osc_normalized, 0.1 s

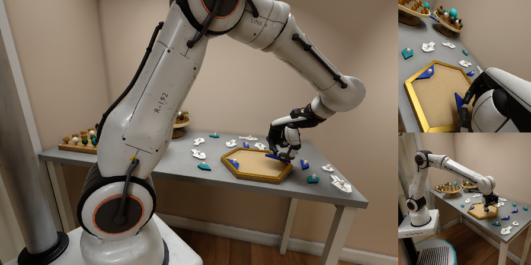R 612 -81 68, 4 5 -100, 48 88 6, 0, tips 24 49 155, 26 81 157, 9 62 100, -14 58 89, -30 56 80. Base. Camera -46 -300 361, 68 66 -32, 70 -71 3

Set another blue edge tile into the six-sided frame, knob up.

[-0.086, 0.036, -0.004, -0.004, -0.007, 0.113, 1.00, 0.000, 0.000, 0.000, 0.000, 0.000, 0.000, 0.000, 0.000, 0.000, 0.000, 0.000, 0.000, 0.000, 0.000, 0.000, 0.000, 0.000, 0.000]
